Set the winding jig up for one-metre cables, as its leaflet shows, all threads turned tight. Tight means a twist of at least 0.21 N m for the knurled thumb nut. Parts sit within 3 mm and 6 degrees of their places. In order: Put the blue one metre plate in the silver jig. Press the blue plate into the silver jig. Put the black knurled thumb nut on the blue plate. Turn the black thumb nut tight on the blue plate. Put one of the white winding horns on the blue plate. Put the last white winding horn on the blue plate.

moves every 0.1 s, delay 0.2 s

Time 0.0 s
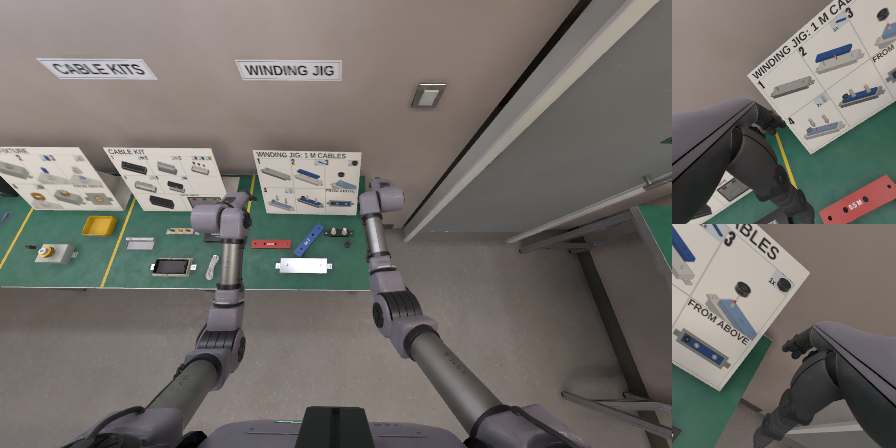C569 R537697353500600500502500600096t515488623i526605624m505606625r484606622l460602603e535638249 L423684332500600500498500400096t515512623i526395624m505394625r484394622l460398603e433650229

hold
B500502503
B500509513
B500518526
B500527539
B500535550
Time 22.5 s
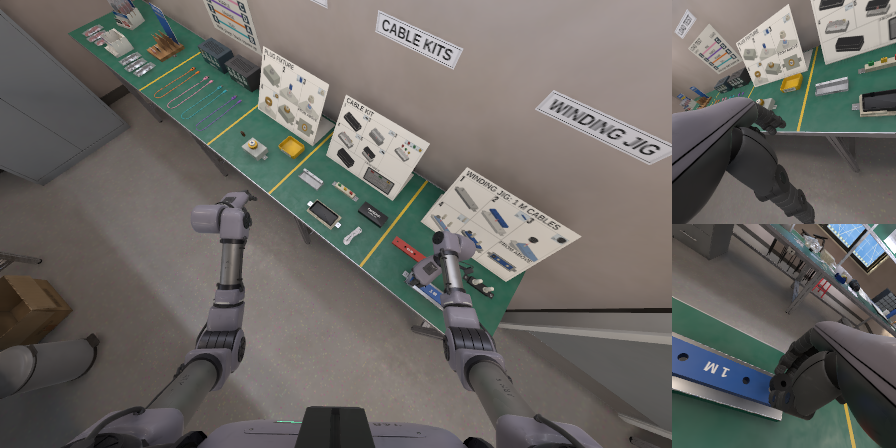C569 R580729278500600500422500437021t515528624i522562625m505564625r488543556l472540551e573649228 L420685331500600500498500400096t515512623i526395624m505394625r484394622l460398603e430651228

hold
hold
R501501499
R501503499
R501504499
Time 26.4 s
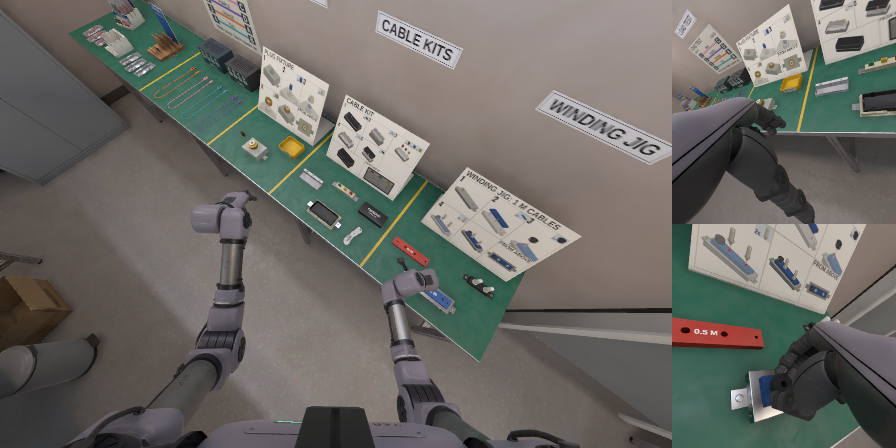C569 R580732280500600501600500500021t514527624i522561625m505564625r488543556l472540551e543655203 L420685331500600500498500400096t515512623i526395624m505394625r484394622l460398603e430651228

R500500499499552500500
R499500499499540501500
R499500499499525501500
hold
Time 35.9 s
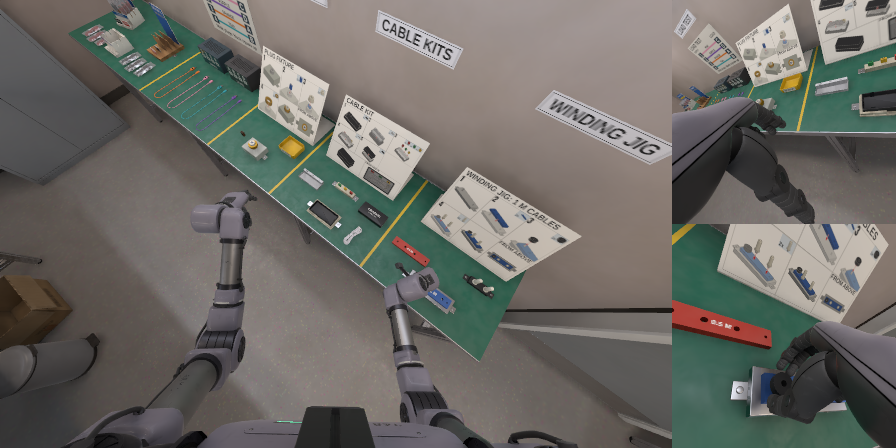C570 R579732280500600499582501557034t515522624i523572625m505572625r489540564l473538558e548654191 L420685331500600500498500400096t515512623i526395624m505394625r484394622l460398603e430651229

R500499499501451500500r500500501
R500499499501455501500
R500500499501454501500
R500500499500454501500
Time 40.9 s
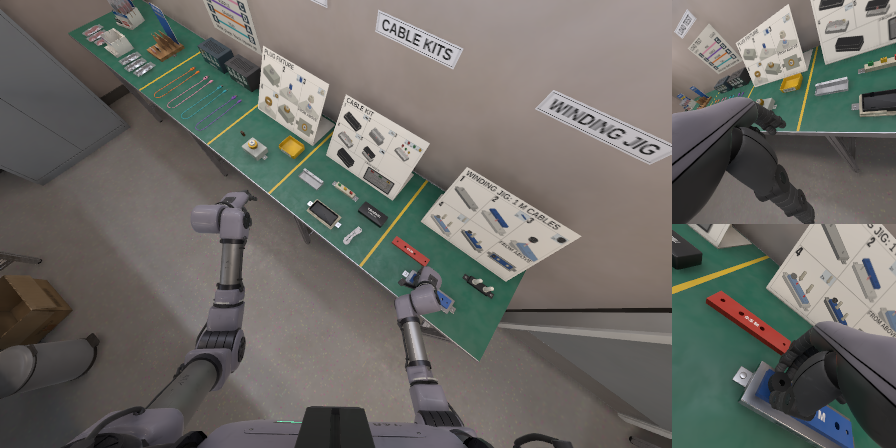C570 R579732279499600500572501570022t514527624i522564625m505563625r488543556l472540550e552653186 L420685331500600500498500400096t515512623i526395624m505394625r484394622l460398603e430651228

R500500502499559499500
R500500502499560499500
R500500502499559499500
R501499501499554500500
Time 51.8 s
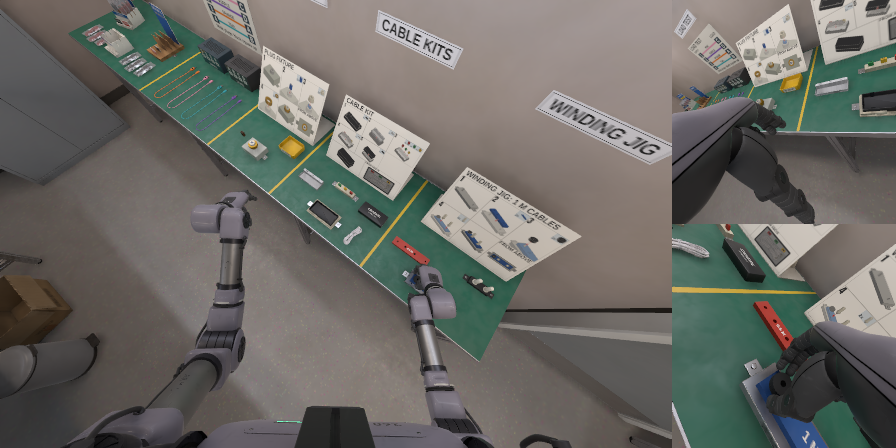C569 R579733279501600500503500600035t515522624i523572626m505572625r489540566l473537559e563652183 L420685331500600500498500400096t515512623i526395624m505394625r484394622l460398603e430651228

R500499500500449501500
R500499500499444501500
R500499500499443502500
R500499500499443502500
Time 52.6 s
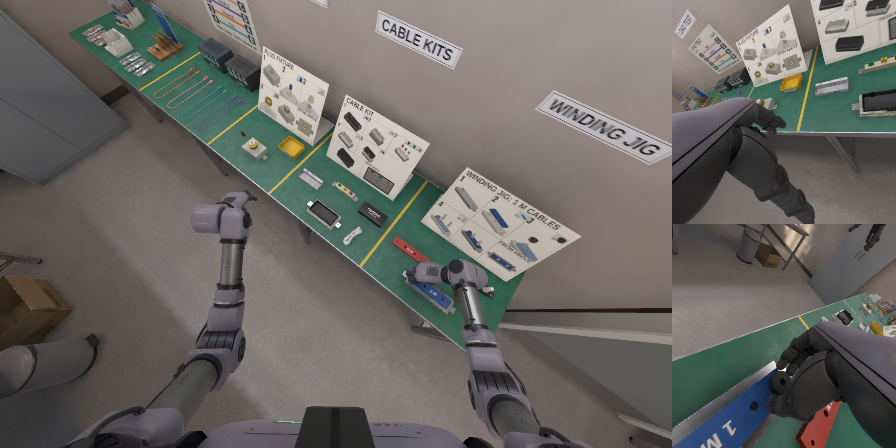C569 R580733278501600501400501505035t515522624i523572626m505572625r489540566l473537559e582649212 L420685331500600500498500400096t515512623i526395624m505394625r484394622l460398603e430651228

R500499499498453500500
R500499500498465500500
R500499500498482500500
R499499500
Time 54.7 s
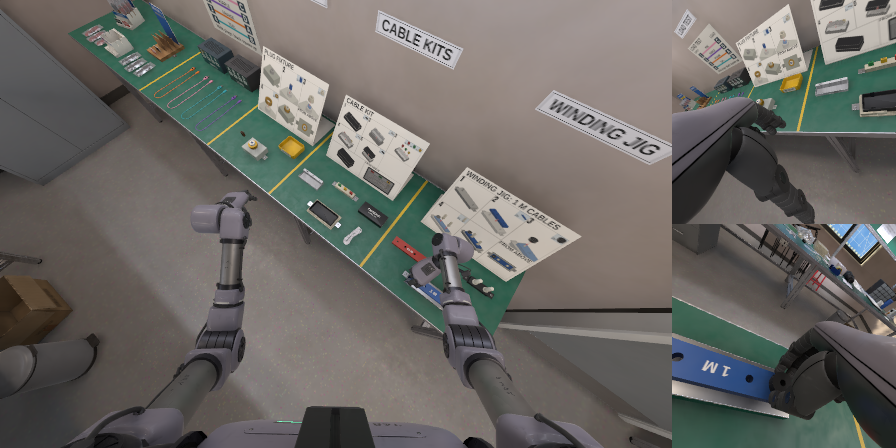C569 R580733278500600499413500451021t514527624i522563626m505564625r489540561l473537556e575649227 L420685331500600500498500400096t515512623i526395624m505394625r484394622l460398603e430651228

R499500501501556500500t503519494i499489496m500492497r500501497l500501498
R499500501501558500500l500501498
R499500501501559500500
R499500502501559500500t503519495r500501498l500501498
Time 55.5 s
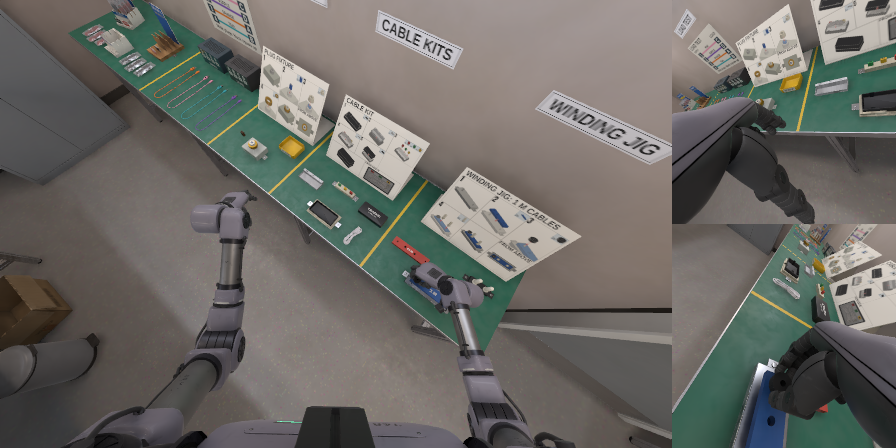C570 R579733279499600499446501584021t515527624i522562626m505564625r488542556l472539551e580649191 L420685331500600500498500400096t515512623i526395624m505394625r484394622l460398603e429651229

R500500501501545499500
R500500502500543498500
R500500501500544498500
R500500501500546498500
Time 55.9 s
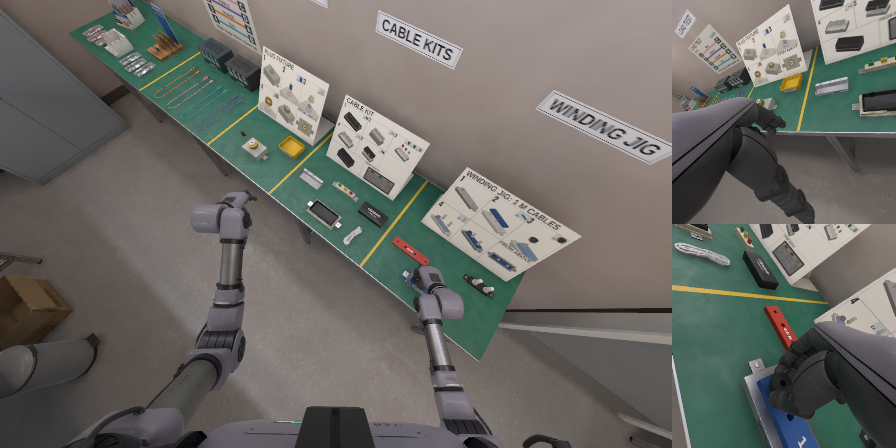C569 R579733279498600499520501598021t515527625i522562626m505564625r488542556l472539551e560652183 L420685331500600500498500400096t515512623i526395624m505394625r484394622l460398603e430651228

R500500501500548499500
R500500501500552499500
R501500501500555499500
R501500501499557498500
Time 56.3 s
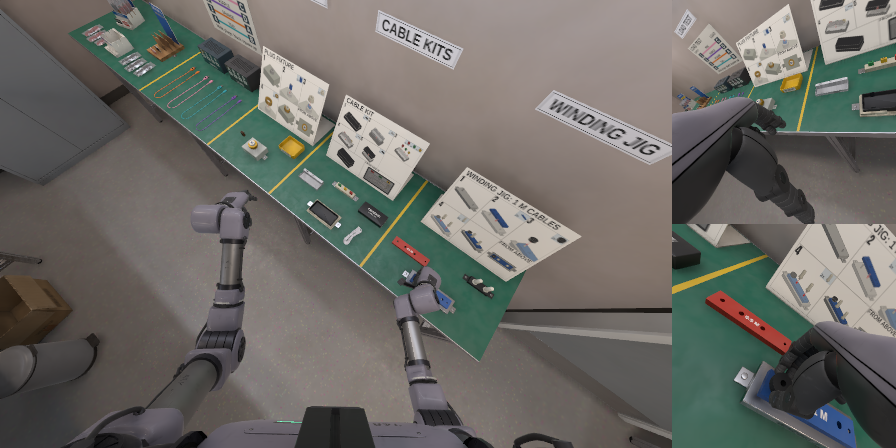C569 R579733279498600501579501562021t514527625i522562626m505564625r488542556l472539551e549654189 L420685331500600500498500400096t515512623i526395624m505394625r484394622l460398603e430651228

R501500501499558499500
R501500500499559499500
R501500500498559499500
R500499500498553500500
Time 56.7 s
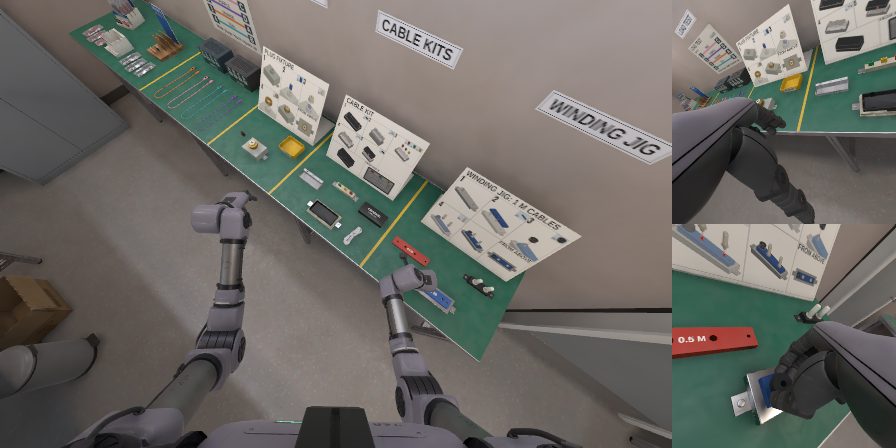C569 R580733280499600502599501484021t514527625i522562625m505564625r488542556l472539551e544654207 L420685331500600500498500400096t515512623i526395624m505394625r484394622l460398603e430651228

R500499500498542500500t505519494i499490497r500501500l500501500
R500499500498528500500
R499499500498513500500
hold
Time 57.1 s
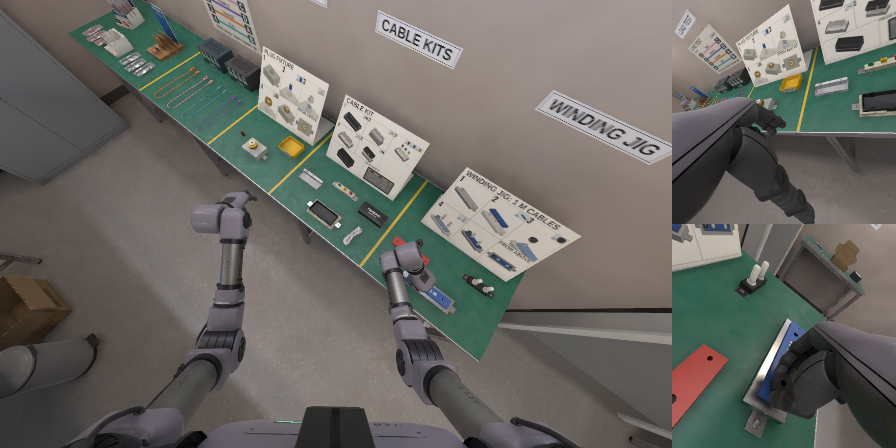C569 R580733279500600501571501430021t515528624i522563626m505564625r488543556l472540551e546653224 L420685331500600500498500400096t515512623i526395624m505394625r484394622l460398603e430651228

hold
hold
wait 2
R500499501
hold
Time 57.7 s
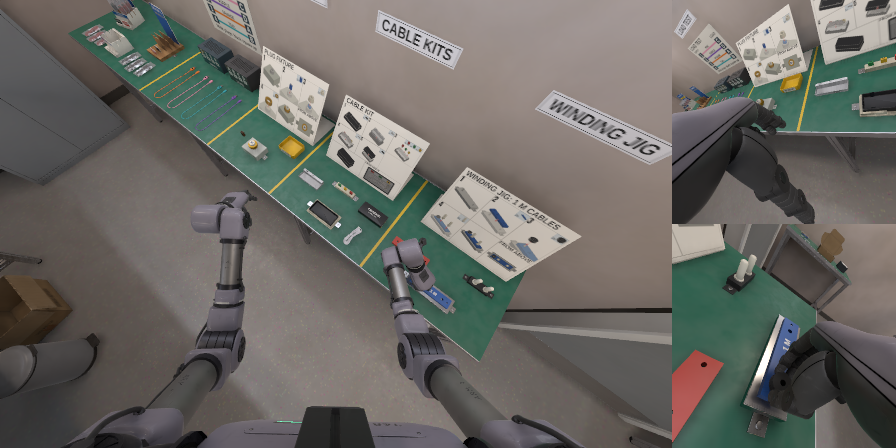C569 R580733279500600500569500427021t516528624i522563626m505564625r488543556l472540551e547652225 L420685331500600500498500400096t515512623i526395624m505394625r484394622l460398603e430651228

Rt502518495
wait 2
Rt501510497i499494498m500495498
R500499501501499500500t500501500i500499500m500499500
R499499501500498500500t500499500i500501500m500501500
R499499501500494500500
R499500501500484500500t501500500i500501500m500501500
R500500501500471500500t500499500
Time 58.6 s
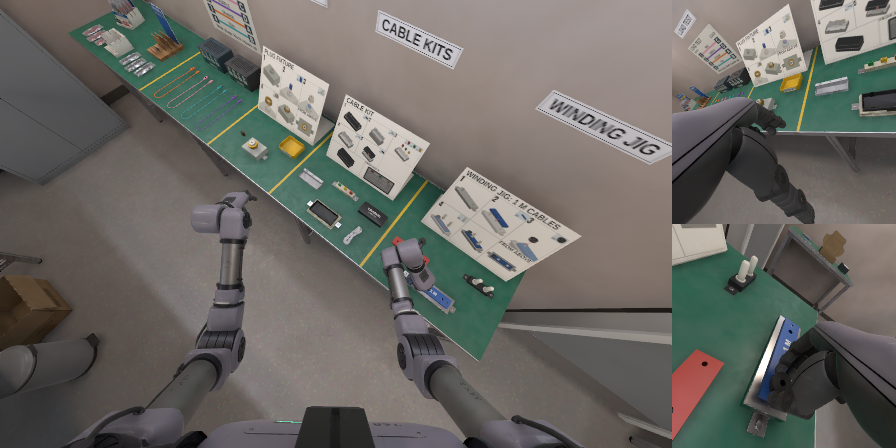C570 R580732279500600500572500430025t516526625i522565626m505566626r488543556l472540551e546652224 L420685331500600500498500400096t515512623i526395624m505394625r484394622l460398603e430651229

R500500500500458500500t500496499i500503499m500504499
R499500501501449500500t499493500i501508499m500507499r500498504l500499504
R498501500501445500500t499495500i501507499m500507499r500499505l501498505
R499501499500443500500t499499500i500504500m500502500r500500506l501498506
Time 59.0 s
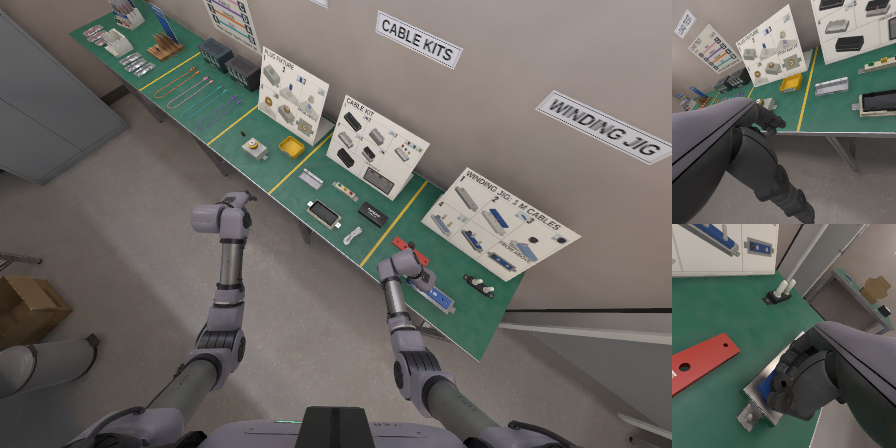C569 R580732280500600500598500479032t516523624i522569625m505570625r488542556l472540552e543654210 L420685331500600500498500400096t515512623i526395624m505394625r484394622l460398603e430651228

R499500499501442500500r500499506l500499504
R499500499501442500500i500499500l500500503
R499500498501445500500r500498503l500500502
R500500499501449501500
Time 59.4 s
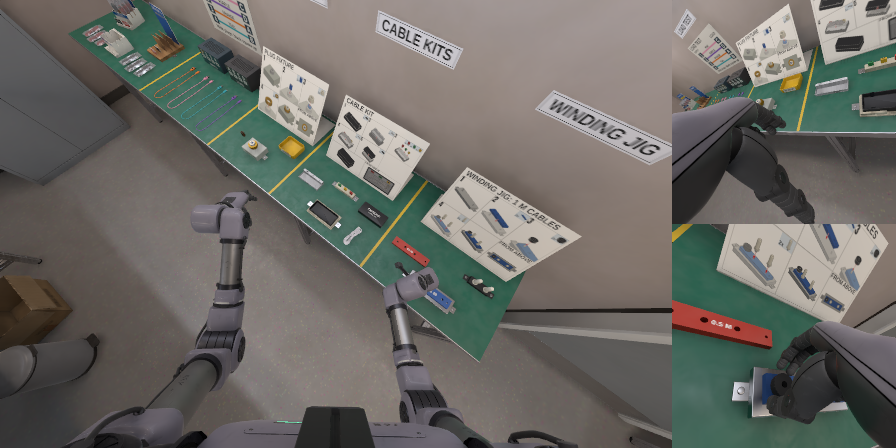C569 R579733280500600499582501558036t515522624i523573625m505573625r489541564l473538558e547654191 L420685331500600500498500400096t515512623i526395624m505394625r484394622l460398603e430651228

R500499499501452501500r500500501
R501499499501455501500
R501500499500455501500
R500501500500456501500
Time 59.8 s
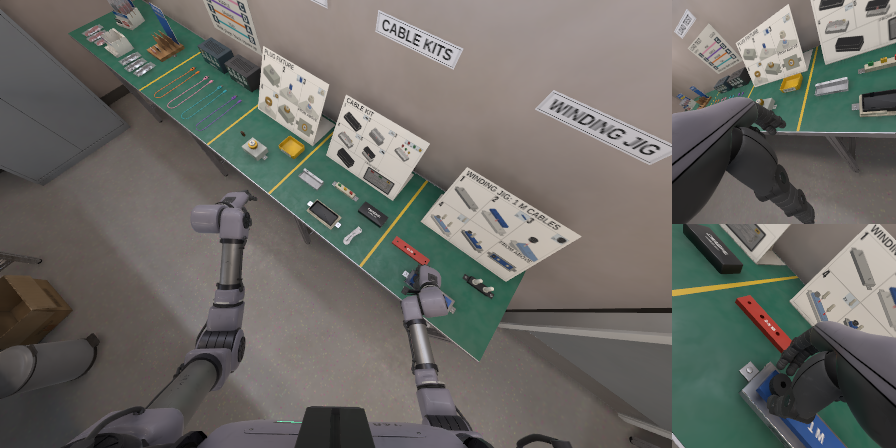C569 R579733279500600499524500597036t515522624i523572625m505572625r489540566l473538559e558652183 L420685331500600500498500400096t515512623i526395624m505394625r484394622l460398603e430651228

R500500500500454501500
R500499499500451502500
R500499499499447502500
R500499499499443502500
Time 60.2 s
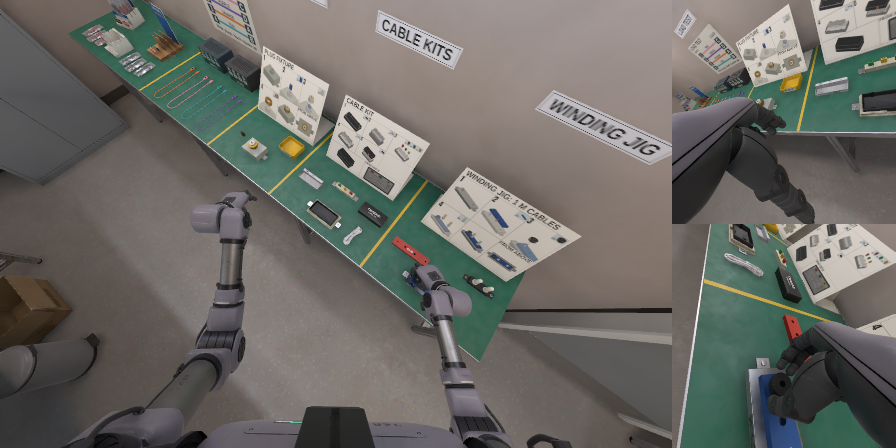C569 R579733279501600500460501592036t515522624i523572625m505572625r489540566l473538559e574650186 L420685331500600500498500400096t515512623i526395624m505394625r484394622l460398603e430651228

R500499500499443502500
R501499500499442502500
R501499500499441501500
R500499500498443501500
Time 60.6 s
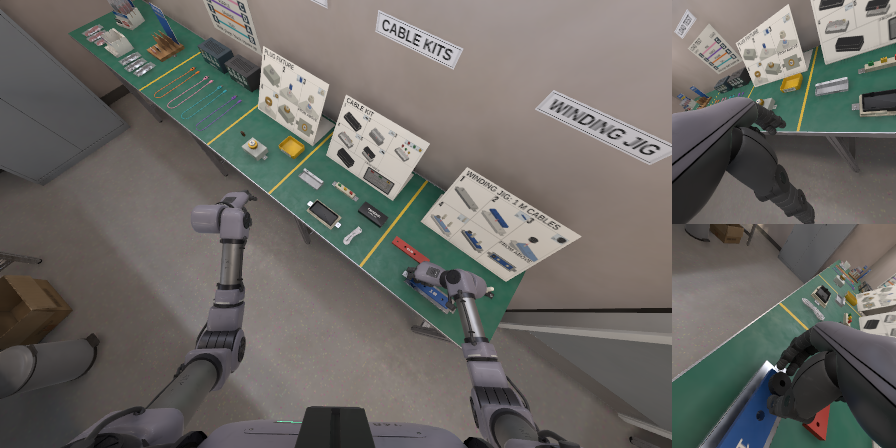C569 R579733279501600500409501542036t515522624i523572625m505572625r489540566l473538559e583649198 L420685331500600500498500400096t515512623i526395624m505394625r484394622l460398603e430651228

R500499499498444501500
R500499500498450501500
R500499500498461500500
R499499500498475500500
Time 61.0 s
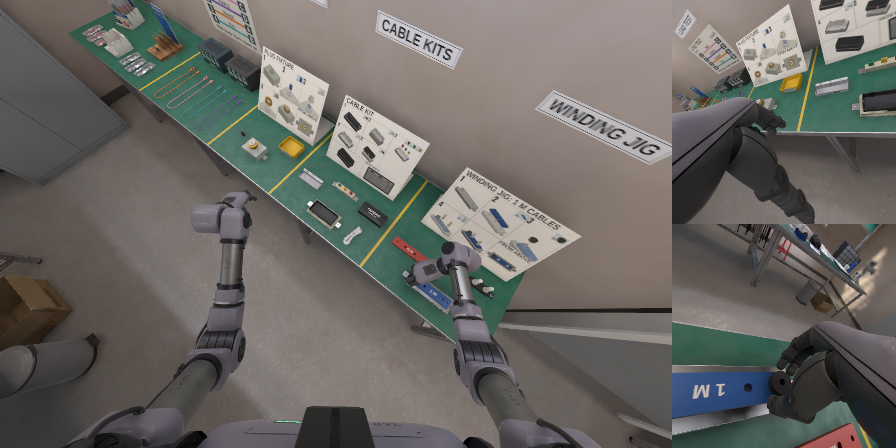C569 R580733279500600502410501456036t515522624i523572625m505572625r489540566l473538559e576649225 L420685331500600500498500400096t515512623i526395624m505394625r484394622l460398603e430651228

hold
hold
R501500499499500499500
hold
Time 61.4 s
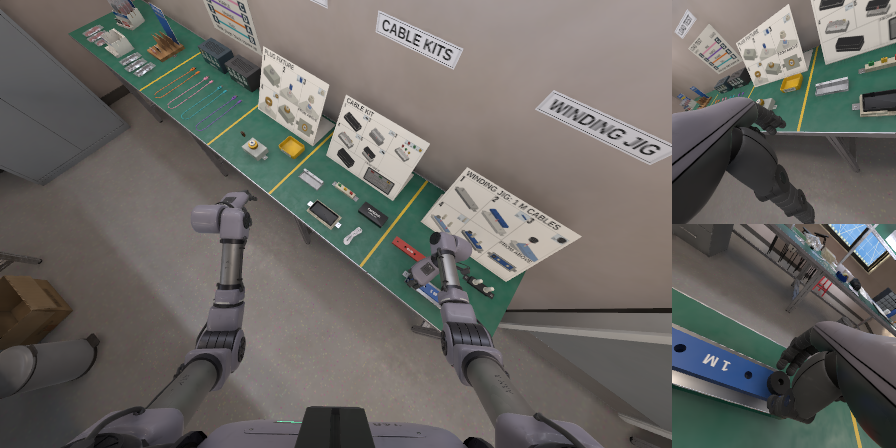C569 R580733279500600500422500437036t515522624i523572625m505572625r489540566l473538559e572648231 L420685331500600500498500400096t515512623i526395624m505394625r484394622l460398603e430651228

Rm500501500
Rt500503500i500497500m500497500
Rt500504500i500495500m500496500
Rt500504500
Rt500504500i500495500m500496500
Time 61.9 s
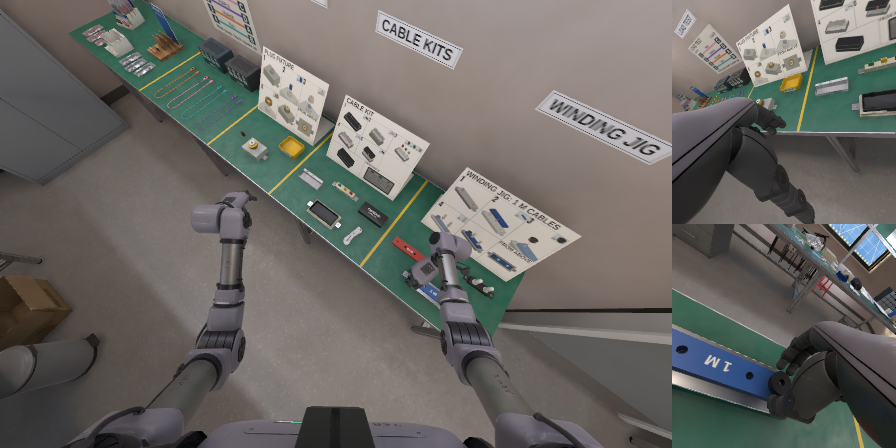C569 R580733279500600500422500437033t515523624i523570625m505571625r489540566l473538559e572648231 L420685331500600500498500400096t515512623i526395624m505394625r484394622l460398603e430651228

Rt500503500i500495500m500496500
Rt500499500i500495500m500496500
Ri500501500m500496500
Rt500501500i500499500m500501500
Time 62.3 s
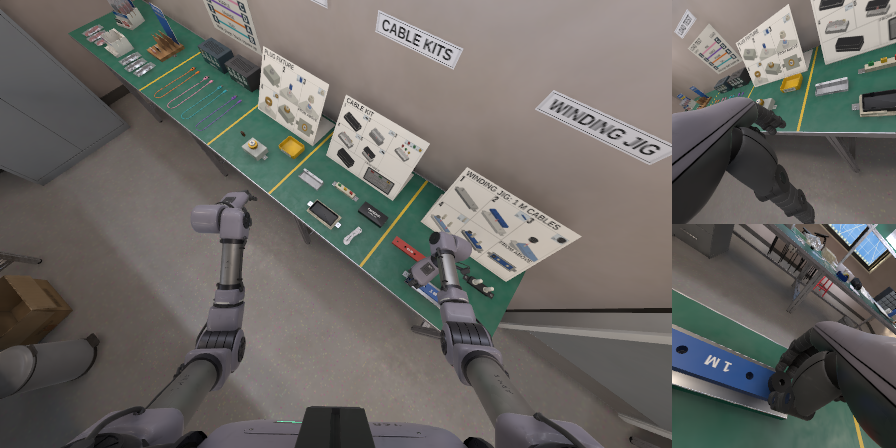C569 R580733279500600500422500437025t515526624i522565626m505566625r489540566l473538559e572648231 L420685331500600500498500400096t515512623i526395624m505394625r484394622l460398603e430651228

Rt502518495i499491497m500494497r500500499l500500499
Rt503530490i499484495m500488495r500500497l500500497
R499500500500507500500t503530489i499484494m500486494
R499499500500519500500i499484495r500500497
R499500500500534500500r500500497l500500498
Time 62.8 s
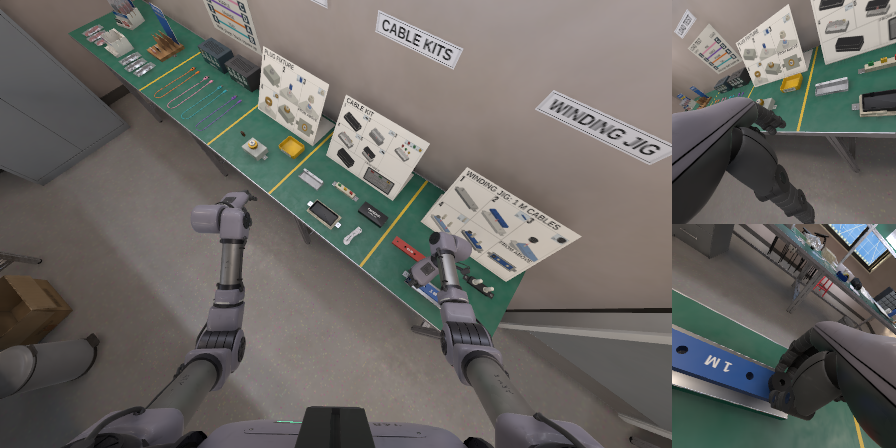C569 R580733279500600500422500437021t515528624i522564625m505564624r489540565l473538558e572648231 L420685331500600500498500400096t515512623i526395624m505394625r484394622l460398603e430651228

R499500500501547500500m500487495l500500498
R498500501501556500500r500500497l500500498
R498500501501559501500t504533487i499483494m500485494l500501498
R498500501501560501500t505537484i498481493m500484493r500501497l500501498
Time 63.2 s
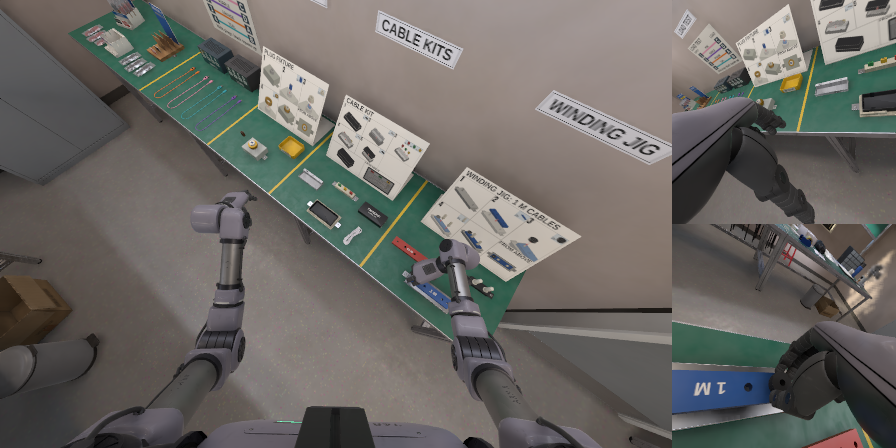C569 R579733278501600499401501487020t514528624i522563625m505564624r489540561l473538555e581649215 L420685331500600500498500400096t515512623i526395624m505394625r484394622l460398603e429651228

R499500501501559500500t506540480i498479491m500482491l500501498
R499500502501557500500r500501498l500501498
R499500502502558500500r500501498
R499500502502554499500r500501499l500501499
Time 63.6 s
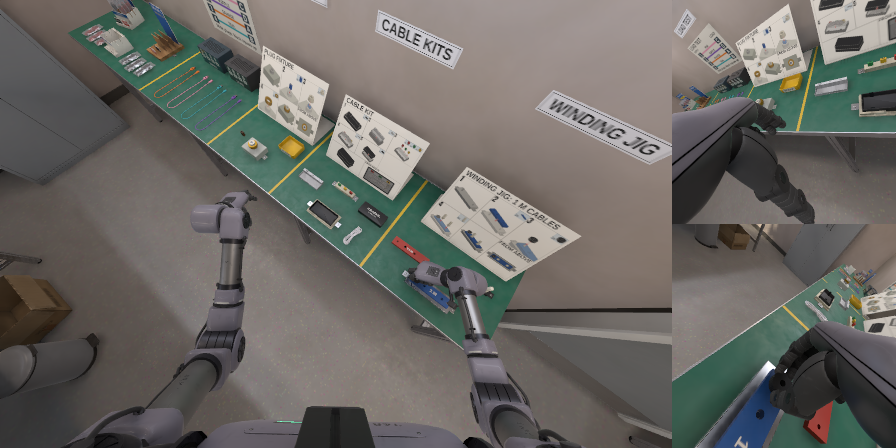C570 R579733279500600498425501566020t514529624i522562625m505564624r488541557l473539553e581649193 L420685331500600500498500400096t515512623i526395624m505394625r484394622l460398603e429651229

R499500502501548499500
R499500503501538499500
R499499502501529499500
R499499502500524499500
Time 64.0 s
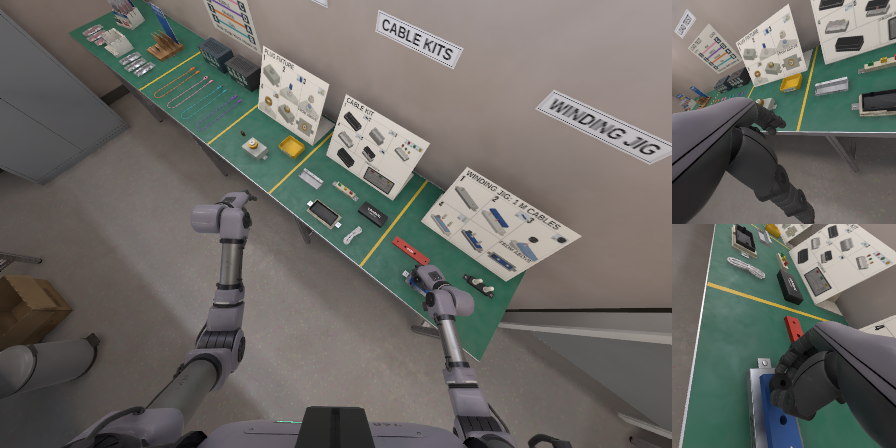C570 R579733279499600499482501598019t514529624i522562625m505564624r488542556l472540551e570651184 L420685331500600500498500400096t515512623i526395624m505394625r484394622l460398603e430651229

R500500502500521499500
R500499502500521498500
R500499502500522498500
R500500502500522499500
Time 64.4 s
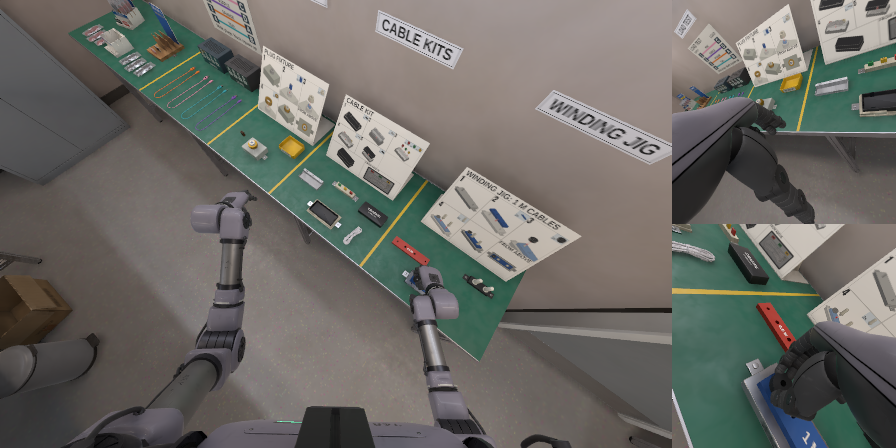C570 R579733279498600500523500597019t513529624i522562625m505564624r488542556l472540551e559652183 L420685331500600500498500400096t515512623i526395624m505394625r484394622l460398603e430651228

R500499502500521499500
R500499502500521499500
R500499502499522499500
R501499502499522499500t509540481m500481491r500501500
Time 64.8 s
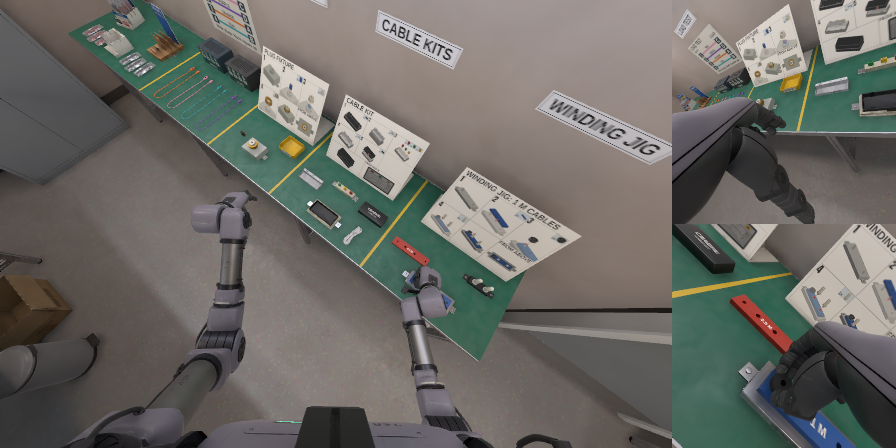C570 R579733279499600501552500585019t513529624i522562625m505564624r488542556l472540551e553653185 L420685331500600500498500400096t515512623i526395624m505394625r484394622l460398603e430651228

R500499502500521499500
R500499501500521499500
R500499501499522499500
R500499501499522499500
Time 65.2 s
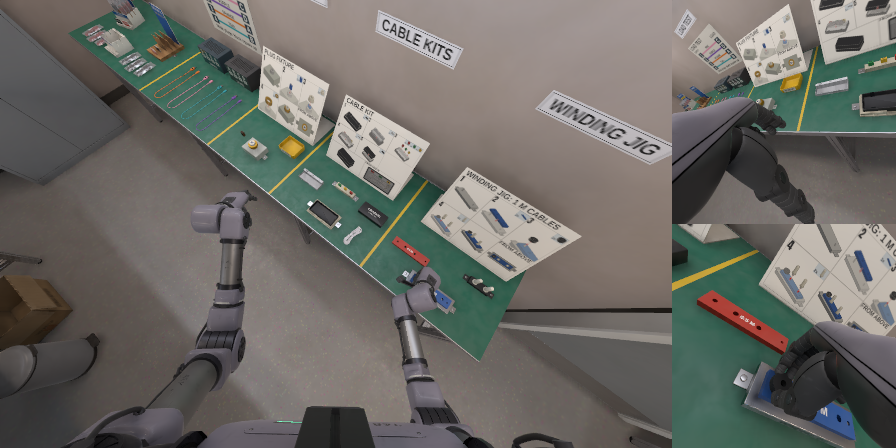C570 R579733279499600501576500565019t513529624i522562625m505564625r488543556l472540551e549654189 L420685331500600500498500400096t515512623i526395624m505394625r484394622l460398603e430651228

R501499501499522499500
R501499501499522500500t511540481
R501499501499522500500
R501499500500519499500
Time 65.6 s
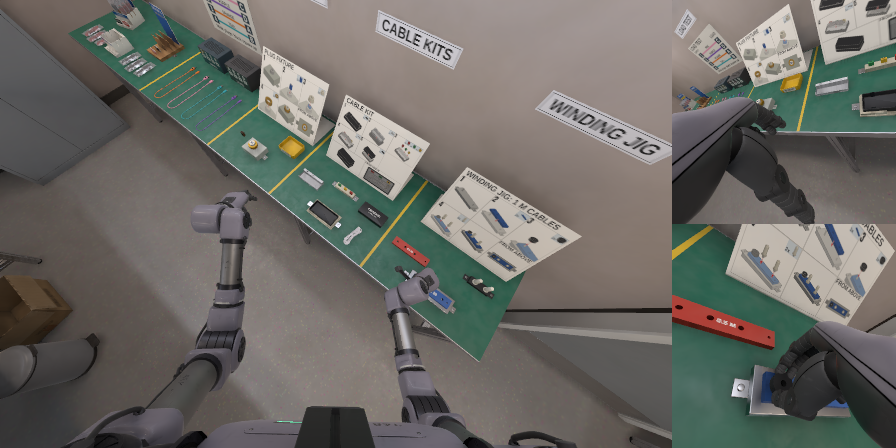C569 R579733280500600501591500542019t512529624i522562625m505565625r488543556l472540551e546654194 L420685331500600500498500400096t515512623i526395624m505394625r484394622l460398603e430651228

R500499500500514499500
R500499500499510500500
R500499500499508500500
R500499499500508500500t513540480i498481492m500479490
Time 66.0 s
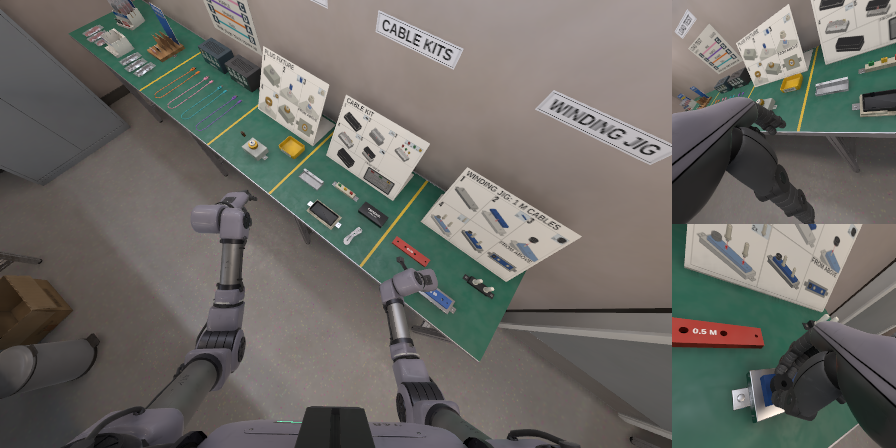C569 R579733280500600501599500516019t512529624i522561625m505565625r488543556l472540551e544654200 L420685331500600500498500400096t515512623i526395624m505394625r484394622l460398603e430651228

R500499499500508500500
R500499499500508500500
R500500500500498500500
hold
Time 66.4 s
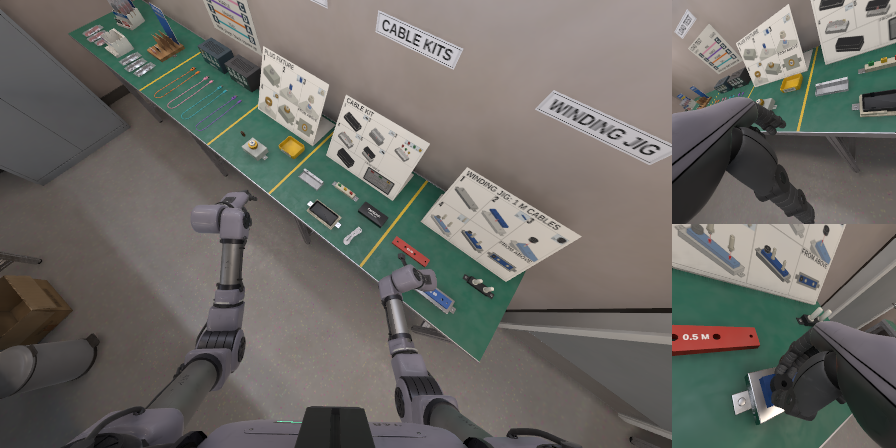C569 R579733280500600501600500506020t513529624i522561625m505565625r488543556l472540551e543655203 L420685331500600500498500400096t515512623i526395624m505394625r484394622l460398603e430651228

hold
hold
hold
Rt506524492i499489496m500488495
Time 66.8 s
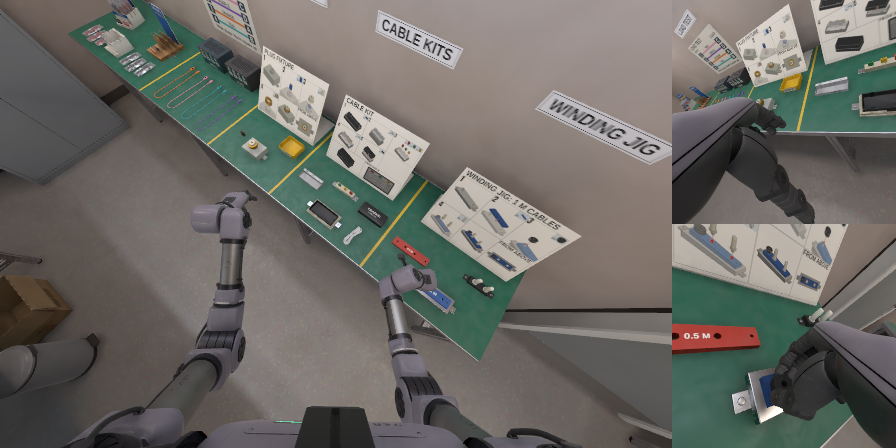C570 R579733280500600501600500510019t514529624i522561625m505565625r488543556l472540551e544655202 L420685331500600500498500400096t515512623i526395624m505394625r484394622l460398603e430651228

R500500500500500500500t501502500i500499500m500499500
Rt500499500i500501500m500501500
hold
Rt501500500i500501500m500501500
Rt501500500
Rt501497500i500504500m500504500
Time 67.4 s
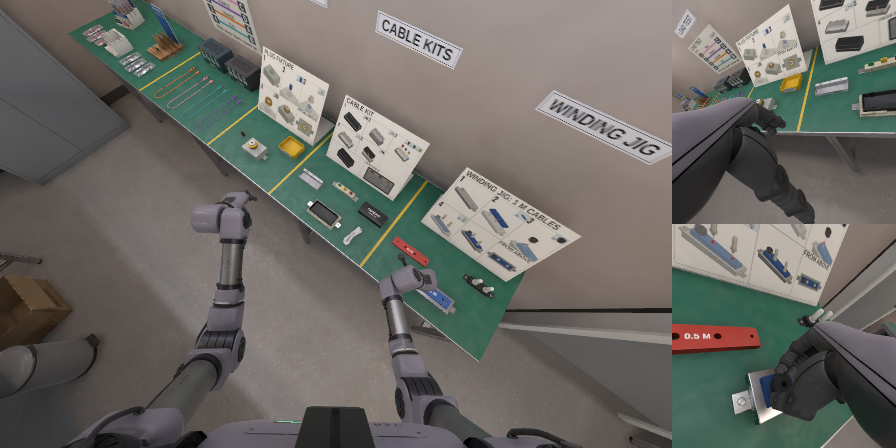C569 R579733280500600501599500510025t514526624i522564625m505567625r488543556l472540551e544655202 L420685331500600500498500400096t515512623i526395624m505394625r484394622l460398603e430651228

R500497499t501493500i501510500m500509500r500498504l500499504
R502486499t501491500i501513500m500510500r500499505
R507474500t500494500i501508500m500506500r500499505l500499505
R523471500t500498500m500501500r500499505l500499504
R541475499m500498500r500499504l500499504
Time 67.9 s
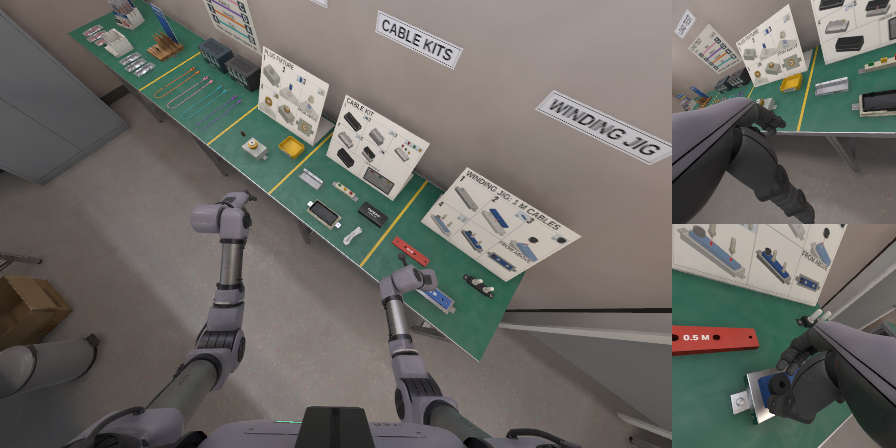C569 R580729280500600501600500510042t515519624i523575625m505576625r488542560l473539555e544654200 L420685331500600500498500400096t515512623i526395624m505394625r484394622l460398603e430651228

R555484498500499500500r500499504
R561490498m500499500
R561494498500499500500
R561494498500498499500
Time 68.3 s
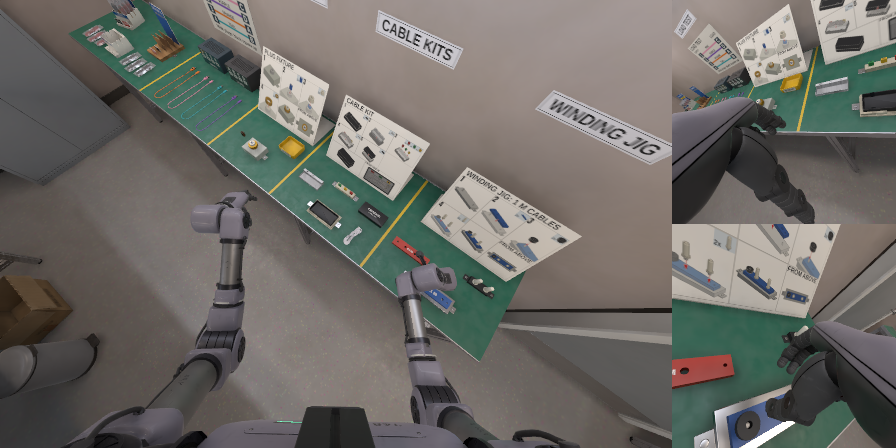C569 R598720279500600501599500511043t515518624i523576625m505575625r489540565l473538559e560654197 L420685331500600500498500400096t515512623i526395624m505394625r484394622l460398603e430651228

R563494498
R562495498
R557499498500499500500
R548505498
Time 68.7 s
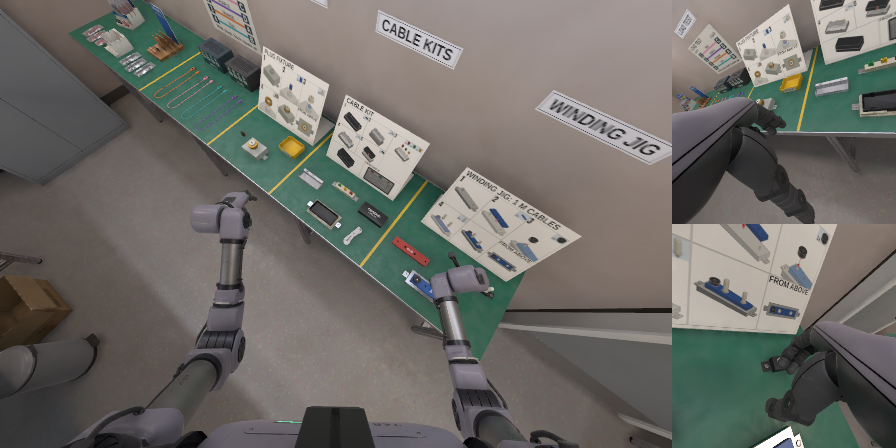C569 R624718278500600501599500513043t515518624i523576625m505575625r489540566l473538559e582649197 L420685331500600500498500400096t515512623i526395624m505394625r484394622l460398603e429651228

R529514499500499500500
R511520500
R500516500
R499506500500500499500
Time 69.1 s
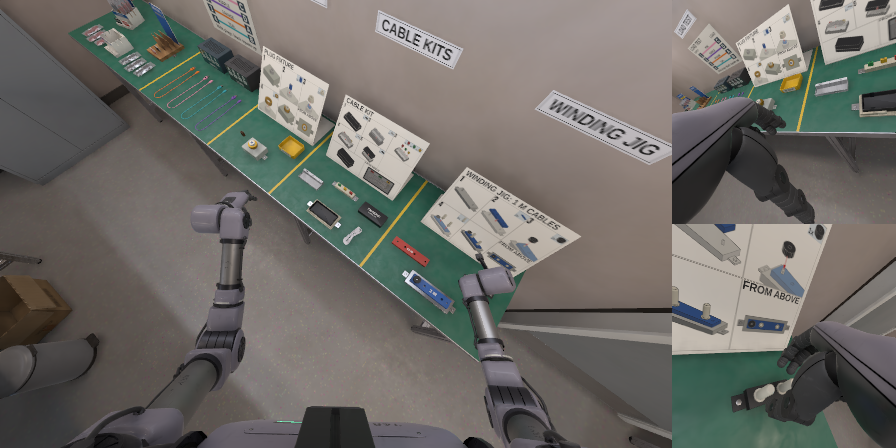C569 R641722278499600501599500514042t515518624i523576625m505575625r489540566l473538559e589647201 L420685331500600500498500400096t515512623i526395624m505394625r484394622l460398603e430651228

hold
hold
hold
hold
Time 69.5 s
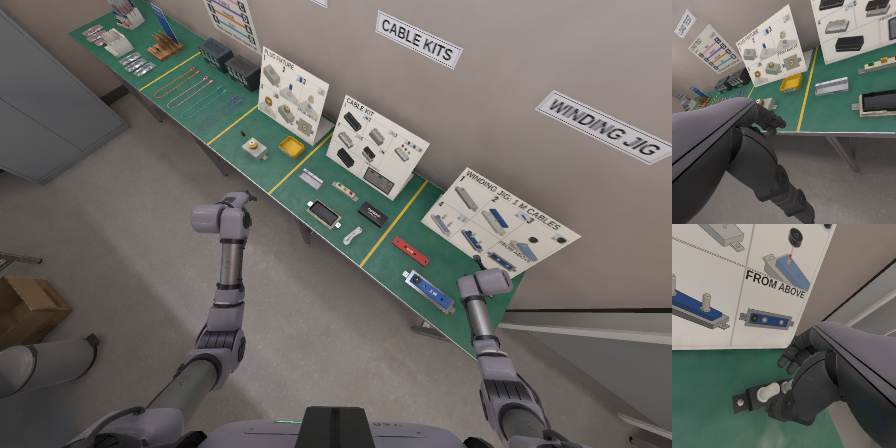C569 R641724278500600501599500514042t515518624i523576625m505575625r489540566l473538559e588647202 L420685331500600500498500400096t515512623i526395624m505394625r484394622l460398603e430651228

hold
R500500499
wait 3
R500504500t500503500i500497500m500497500
R500508500499499500500t500505500i500496500m500495500
R500512500i500495500m500495500
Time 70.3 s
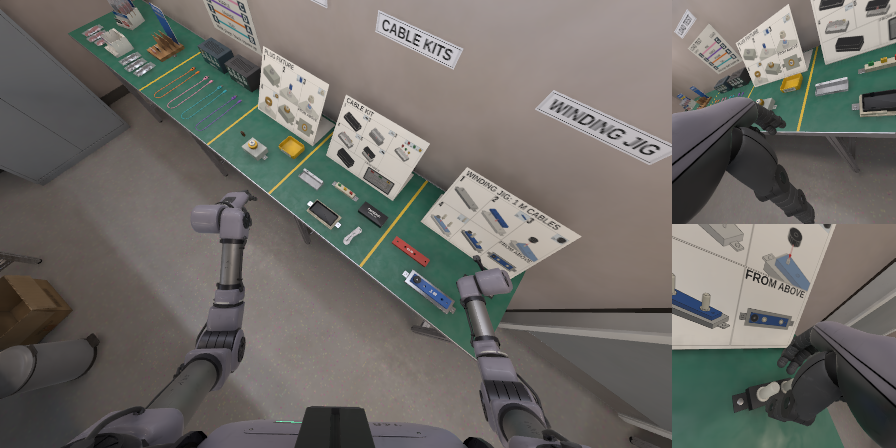C569 R641725277500600501599500514042t515518624i523576625m505575625r489540566l473538559e588647202 L420685331500600500498500400096t515512623i526395624m505394625r484394622l460398603e430651228

R500514501t500504500i500496500m500495500
R500514500t500504500i500496500m500495500
R499512500i500496500m500495500
R500507500t500504500i500496500m500495500
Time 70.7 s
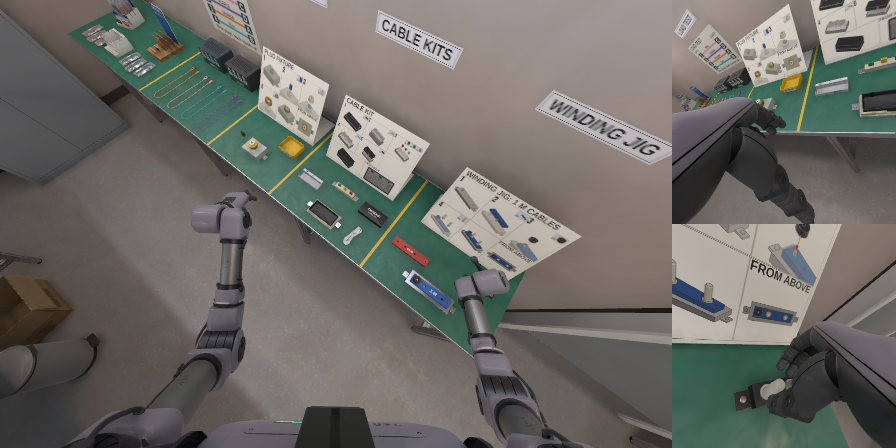C569 R641730277500600500599500515031t515523624i523570625m505569625r489540566l473538559e586648205 L420685331500600500498500400096t515512623i526395624m505394625r484394622l460398603e430651228

Rt500504500i500496500m500495500
Rt500504500i500496500m500495500
Rt500504500i500496500m500495500
Rt500504500i500495500m500495500
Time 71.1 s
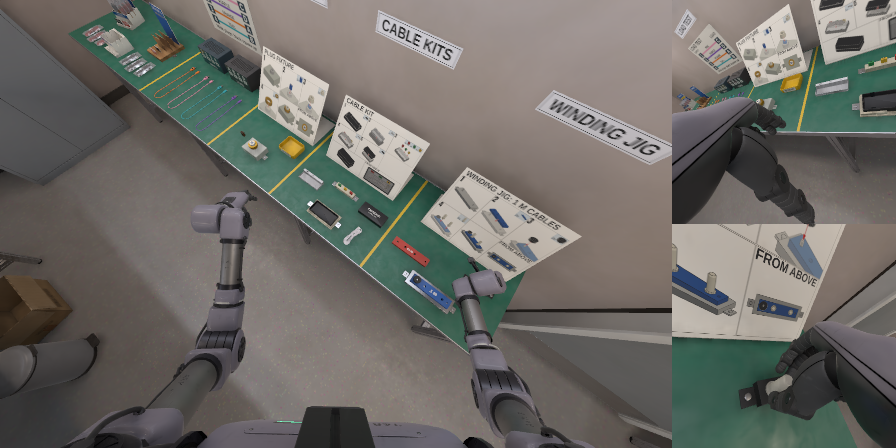C569 R641732277500600500599500515021t515528624i522565625m505562625r489540566l473538559e585648206 L420685331500600500498500400096t515512623i526395624m505394625r484394622l460398603e430651228

Rt500504500i500495500m500495500
R500501500t500504500i500495500m500495500
Rt500499500i500495500m500500499
Rt500499500i500495500
